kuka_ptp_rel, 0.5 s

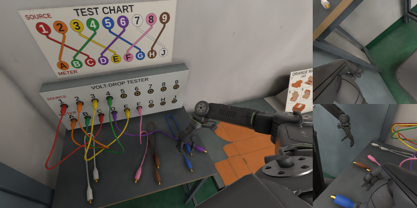R joints 28 62 -58 85 114 -72 -68, 338 -295 934, -46 9 -88, 20 98 0, 29, tips 12 19 104, 20 60 105, 5 61 105, -8 34 56, -18 33 50. L joints -52 5 0 115 0 -46 0, 123 222 793, -34 7 -94, -94 4 34, 81, tips 13 10 103, 18 -89 104, 3 -90 105, -11 -90 102, -24 -88 86. Torso joints 903. Base. Head -26 47. Camera 123 -36 1574, 61 -30 -73, -43 -90 0

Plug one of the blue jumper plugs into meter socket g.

R: PTP_REL {A1 -3.74, A2 -3.47, A3 -1.38, A4 -3.77, A5 -2.24, A6 2.35, A7 -5.46}
